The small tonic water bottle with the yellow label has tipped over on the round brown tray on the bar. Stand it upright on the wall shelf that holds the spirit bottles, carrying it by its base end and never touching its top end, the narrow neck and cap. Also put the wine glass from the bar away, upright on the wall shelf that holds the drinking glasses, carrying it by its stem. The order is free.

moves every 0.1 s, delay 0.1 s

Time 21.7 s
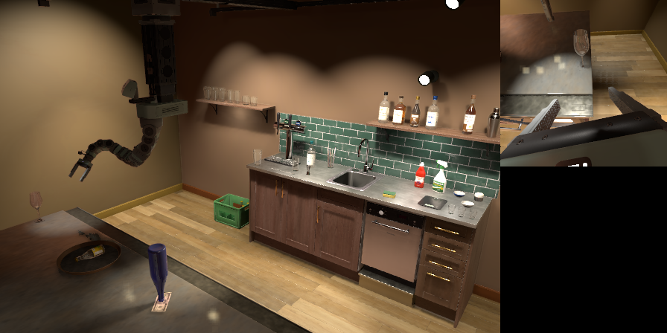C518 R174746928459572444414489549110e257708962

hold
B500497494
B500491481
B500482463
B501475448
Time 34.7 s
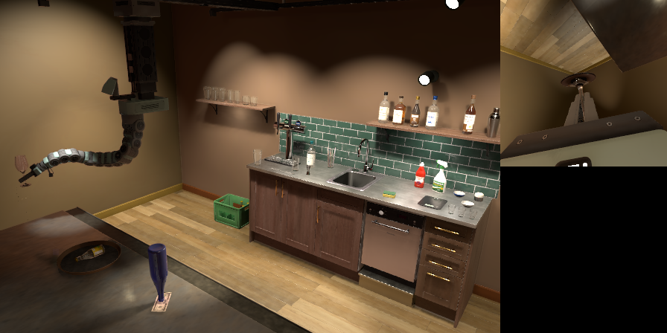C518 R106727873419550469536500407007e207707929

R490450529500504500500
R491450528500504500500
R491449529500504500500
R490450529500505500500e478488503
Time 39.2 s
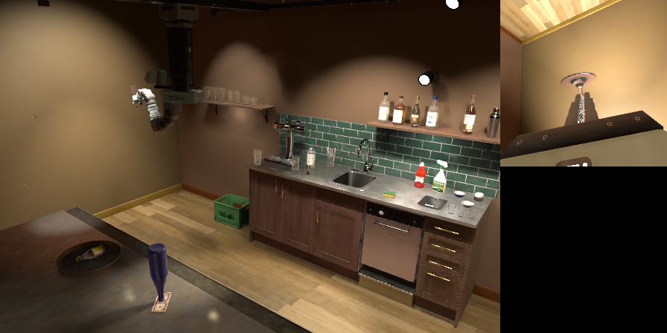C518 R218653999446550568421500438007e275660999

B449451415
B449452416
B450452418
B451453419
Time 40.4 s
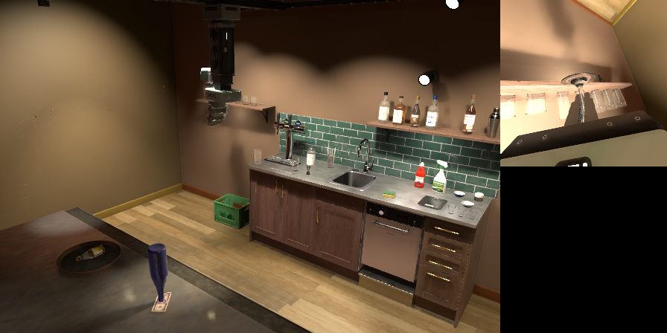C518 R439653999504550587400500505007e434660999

B469468447
B471471452
B474474456
B477476461
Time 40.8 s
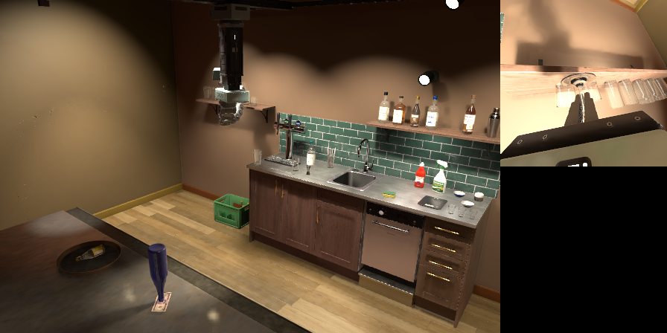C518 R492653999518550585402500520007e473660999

B481479466
B483482471
B486485475
B489488481
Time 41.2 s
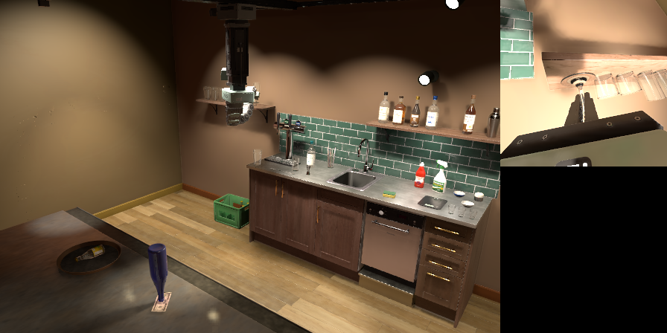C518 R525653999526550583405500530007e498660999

B493492487
B496495492
hold
hold
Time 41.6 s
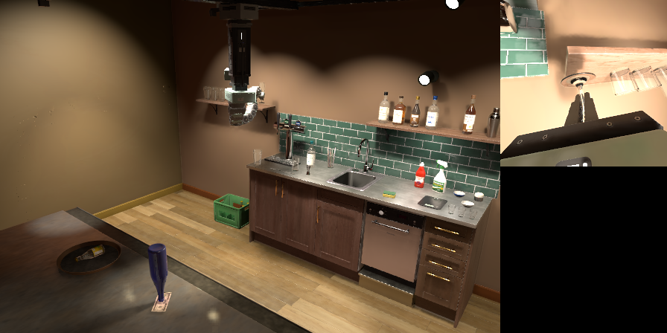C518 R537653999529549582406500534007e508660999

hold
hold
R500500501
R499502507
R498504516500499500500
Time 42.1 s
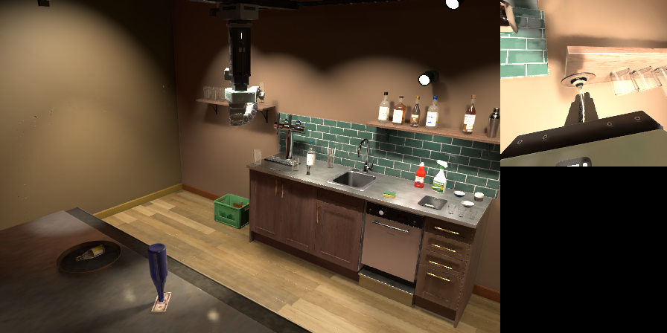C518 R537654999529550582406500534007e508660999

R498506528500498500500
R497509537500498500500
R496513544500498500500
R495514546500498500500
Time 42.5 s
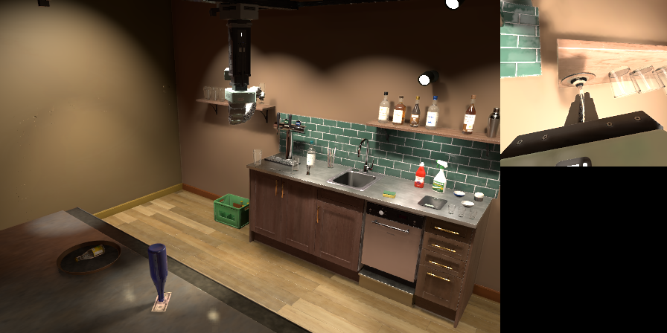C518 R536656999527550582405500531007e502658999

R496517540501498499500
R498518530501499499500
R499519518
R500513509
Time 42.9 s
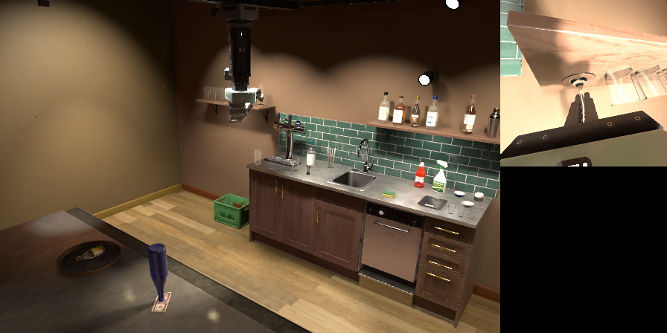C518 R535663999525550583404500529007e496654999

R501509503
hold
hold
hold
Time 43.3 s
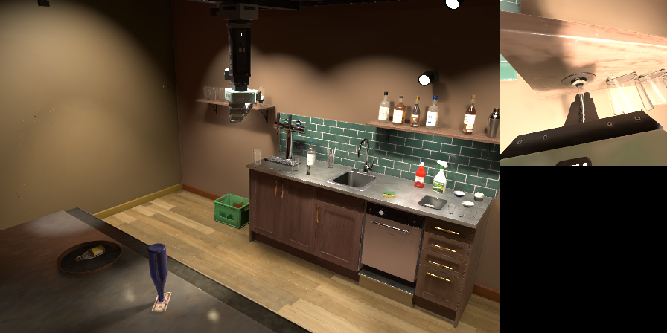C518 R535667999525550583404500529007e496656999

R500501500
R500502500
R500503500
R500504500
R500504500
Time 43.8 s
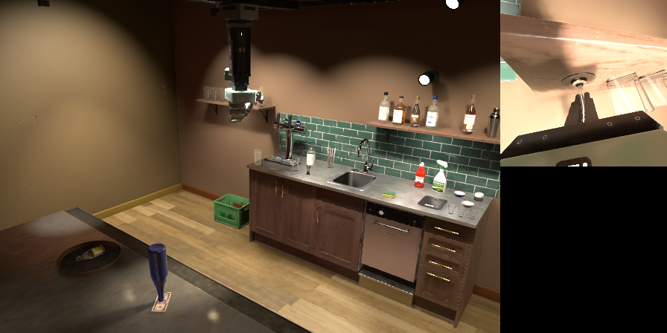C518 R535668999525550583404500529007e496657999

R500504500
R500504500
R500505500
R500500500
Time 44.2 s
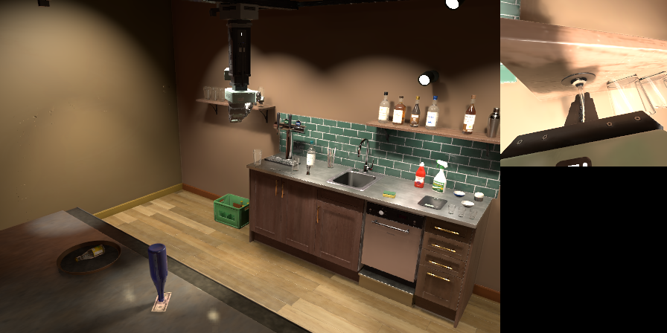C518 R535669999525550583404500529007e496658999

hold
hold
hold
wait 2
R500500500500499500524
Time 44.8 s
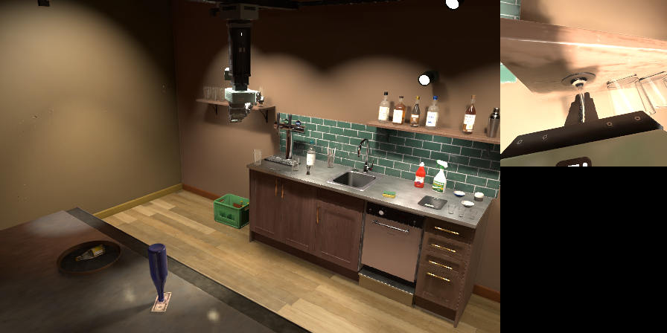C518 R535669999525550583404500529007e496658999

hold
R500500500
hold
hold
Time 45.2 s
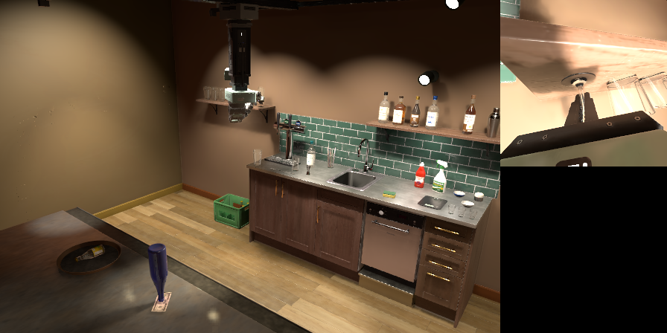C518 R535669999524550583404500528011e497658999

hold
hold
hold
R500499499500500500526
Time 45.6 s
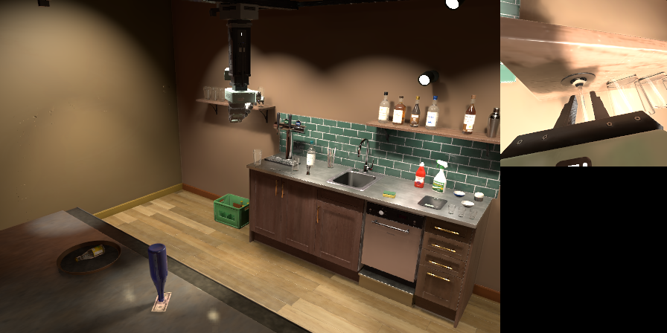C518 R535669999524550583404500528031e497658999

R498497495
R497494489
R495489481
R494483475
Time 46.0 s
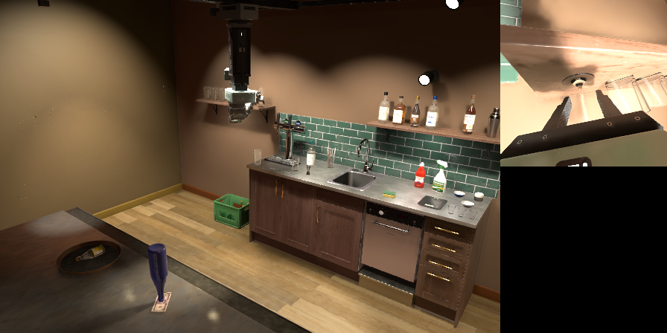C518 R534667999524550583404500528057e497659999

R490480469
R490478465
R490479467
R493481472
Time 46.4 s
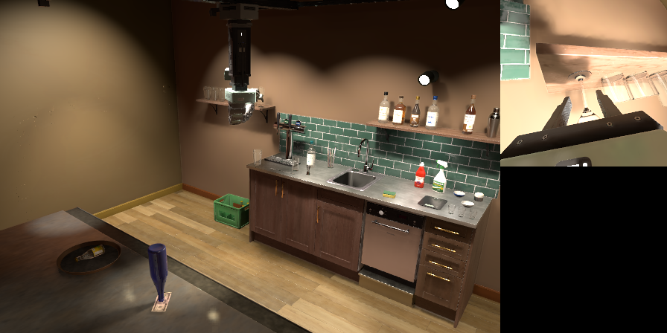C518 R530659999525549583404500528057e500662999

R495487479
R497491485
R497495493
hold
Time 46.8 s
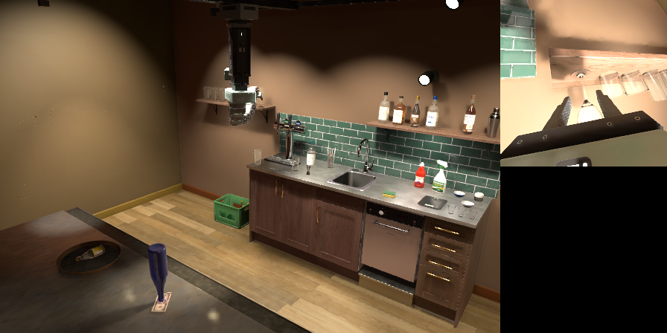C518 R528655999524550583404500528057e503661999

R500498500
hold
hold
B500501501
B500504505
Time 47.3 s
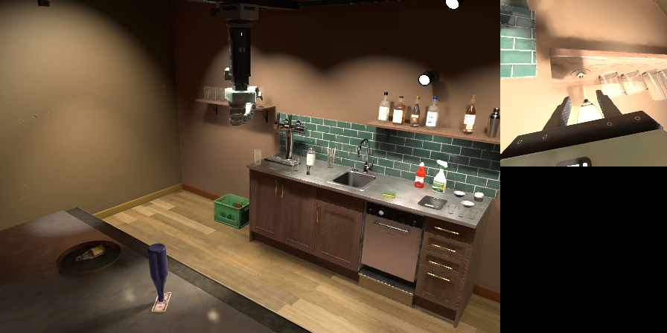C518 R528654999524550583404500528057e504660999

B500509510
B500514515
B500519520
B499523526
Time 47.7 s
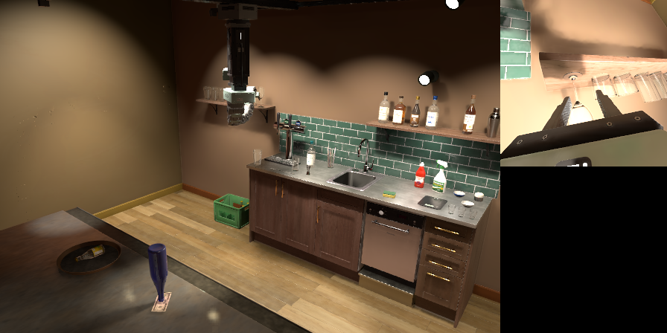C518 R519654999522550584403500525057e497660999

B499528531
B499532536
B499536540
B498540545
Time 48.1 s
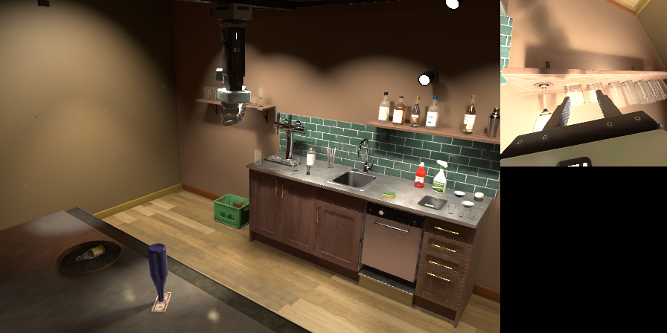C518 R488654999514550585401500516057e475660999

B498544549
B498548553
B497551557
B497555561
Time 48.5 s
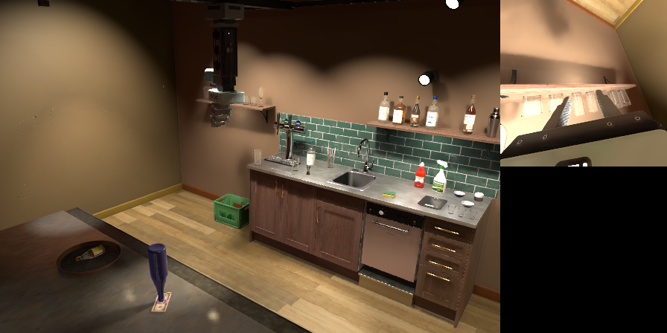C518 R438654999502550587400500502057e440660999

B497558565
B496561568
B495563570
B495566573
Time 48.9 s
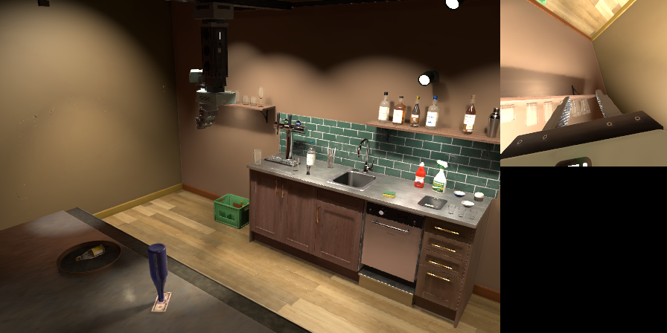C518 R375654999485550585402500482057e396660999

B496568576
B495569578
B495571579
B494573581
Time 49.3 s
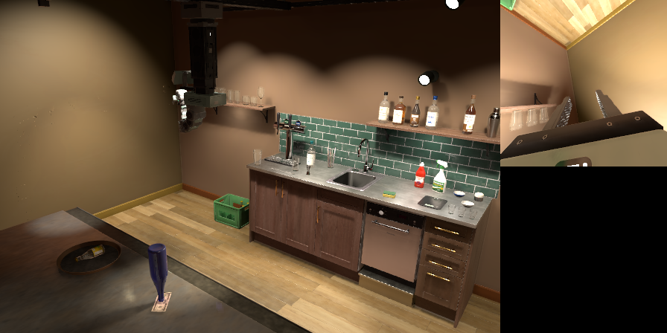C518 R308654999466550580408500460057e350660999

B494574582
B494574583
B495574583
B494574583
